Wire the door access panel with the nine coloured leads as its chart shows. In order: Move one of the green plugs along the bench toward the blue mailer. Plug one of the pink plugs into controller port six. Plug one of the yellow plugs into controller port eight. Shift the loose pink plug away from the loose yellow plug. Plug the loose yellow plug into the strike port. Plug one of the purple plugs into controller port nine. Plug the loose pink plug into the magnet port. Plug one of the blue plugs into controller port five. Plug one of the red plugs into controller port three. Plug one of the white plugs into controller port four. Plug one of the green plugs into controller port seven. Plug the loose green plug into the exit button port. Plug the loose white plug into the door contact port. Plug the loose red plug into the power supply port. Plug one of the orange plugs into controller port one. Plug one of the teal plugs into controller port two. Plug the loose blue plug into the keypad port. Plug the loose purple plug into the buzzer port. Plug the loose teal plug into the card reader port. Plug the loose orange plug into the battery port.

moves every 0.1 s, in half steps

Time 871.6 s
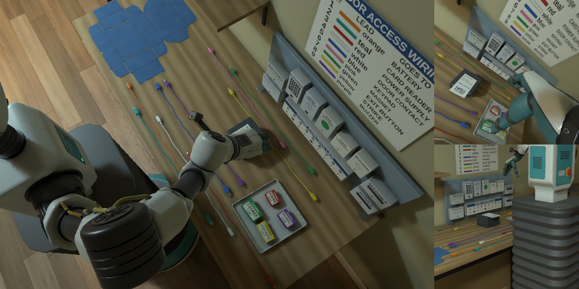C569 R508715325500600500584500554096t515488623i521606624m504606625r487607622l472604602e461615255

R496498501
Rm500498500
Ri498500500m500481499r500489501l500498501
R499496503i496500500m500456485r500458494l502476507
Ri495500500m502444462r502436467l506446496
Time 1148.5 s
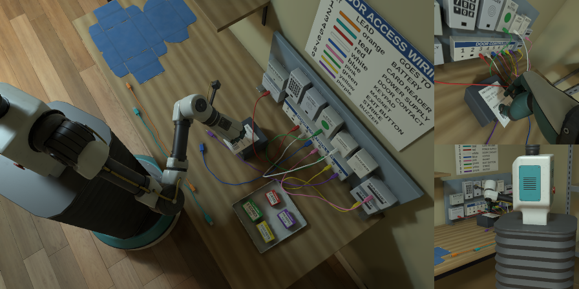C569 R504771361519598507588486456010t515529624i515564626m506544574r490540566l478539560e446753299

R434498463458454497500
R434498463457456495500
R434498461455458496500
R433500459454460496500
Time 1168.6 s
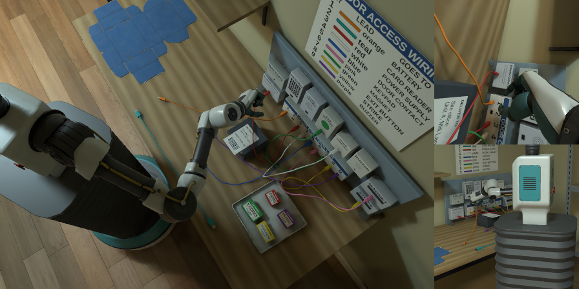C569 R526767384571570495506501600013t515527624i515566625m506543575r490540566l479539560e458733290

R423486483503558497500
R419490467502558499500
R413496446500560500500
R414502426498560501500
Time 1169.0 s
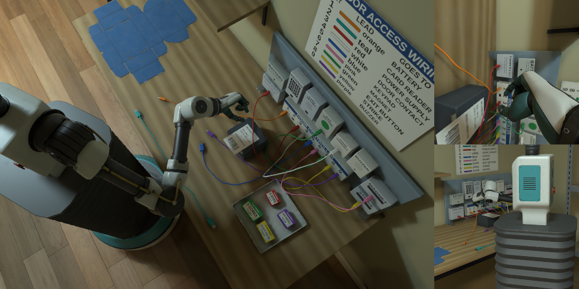C569 R510766376565570469545499589013t515527624i515566625m506543575r490540566l479539560e444754297

R416508415498556501500
R421514406496550501500
R424520403496544501500
R427524400496538501500
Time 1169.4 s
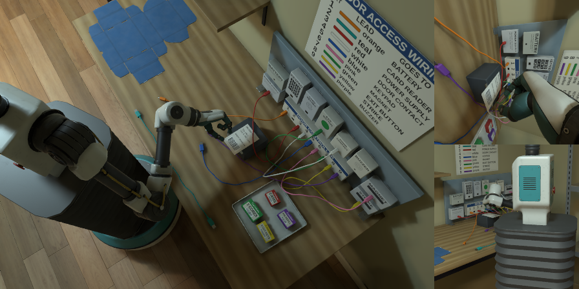C569 R493768357550570449573499569013t515527624i515566625m506543575r490540566l479539560e432761294

R427526400498530501500
R430530401498526501500
R431534398498524501500
R431536400496522501500
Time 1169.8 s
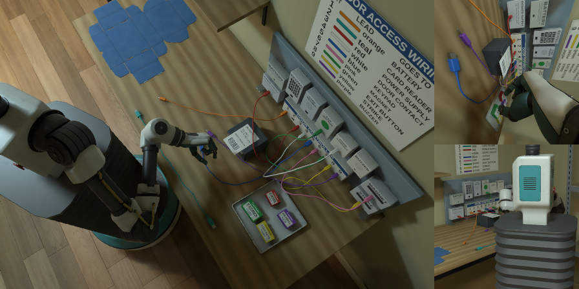C569 R479774336539570440585498553013t515527624i515566625m506543575r490540566l479539560e426752275

R431538400494518500500
R435538409493514498500
R445534423490510497500
R455528438490506497500
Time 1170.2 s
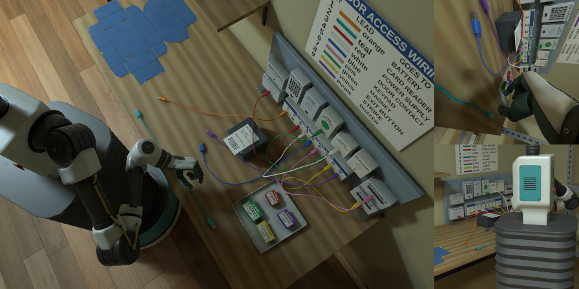C569 R466782316534567434589499545013t515527624i515566625m506543575r490540566l479539560e414742260

R466522455493504498500
R479514474
R490506491
hold
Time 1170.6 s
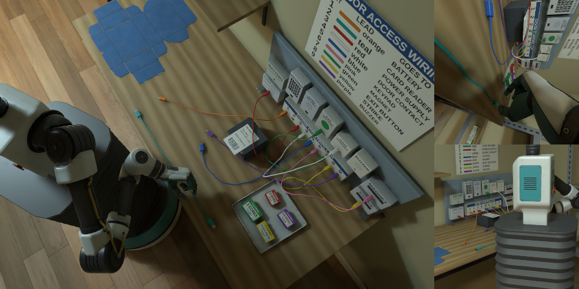C569 R461785309533565431590500543013t515527624i515566625m506543575r490540566l479539560e406739256

R499498503
hold
hold
hold
hold
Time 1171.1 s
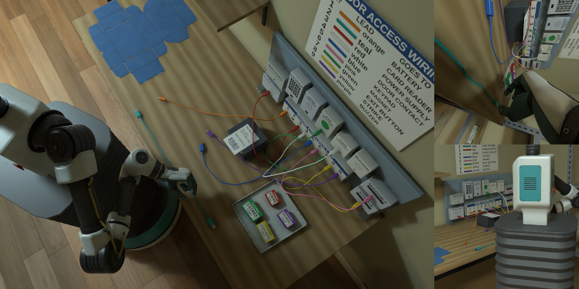C569 R461785309533565431590500543013t515527624i515566625m506543575r490540566l479539560e407739255

R498500507
R499500509
hold
hold
hold
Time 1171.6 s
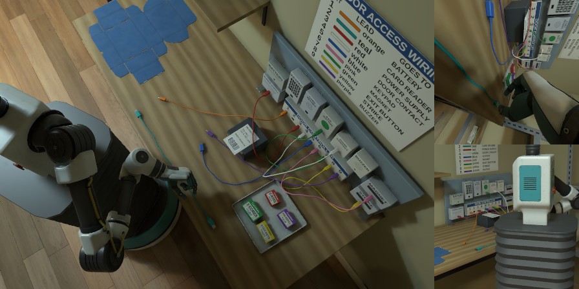C569 R461785310533565431590500543013t515527624i515566625m506543575r490540566l479539560e405740256

B499499501
B496497503
B491492507
B485486512
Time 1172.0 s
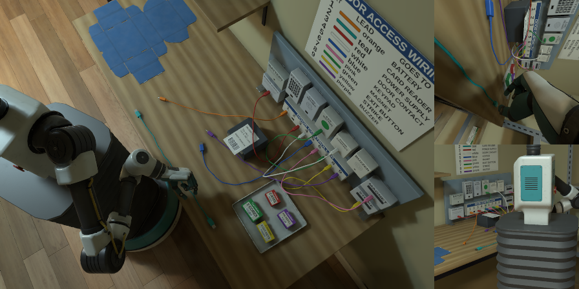C569 R462785309534565432590500544013t515527624i515566625m506543575r490540566l479539560e407740254

B479480516
B475477519
B472474522
B470472524
